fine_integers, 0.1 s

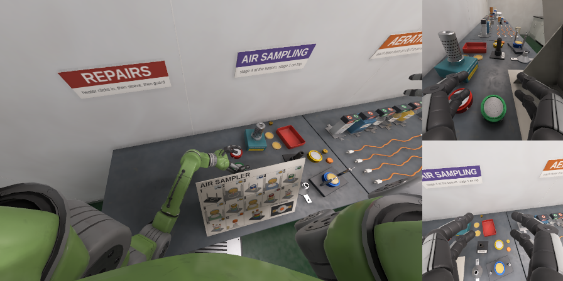R 449 -555 525, 81 11 -58, 14 -99 0, 67, tips 18 -41 147, 18 41 147, -18 41 146, -18 -42 146. L 428 -136 124, 25 -89 -39, -96 -27 0, 86, tips 18 51 147, 18 -51 147, -18 -51 147, -18 51 147. Base. Camera 104 0 739, 57 2 -82, 3 -100 0
44913,-55521,52490,-27292,-1935,-14157,6652,1842,-4126,14656,1842,4126,14656,-1842,4130,14646,-1842,-4163,14642,42776,-13560,12436,17364,-13095,11513,8597,1842,5076,14670,1842,-5120,14685,-1842,-5120,14686,-1842,5117,14687,0,0,0

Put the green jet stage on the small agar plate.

44916,-55511,52492,-27288,-1935,-14161,6626,1842,-4105,14693,1842,4103,14688,-1842,4152,14644,-1842,-4172,14636,42559,-14120,8352,17112,-13119,11453,8599,1842,5084,14667,1842,-5154,14683,-1842,-5154,14684,-1842,5151,14685,6,-3,0
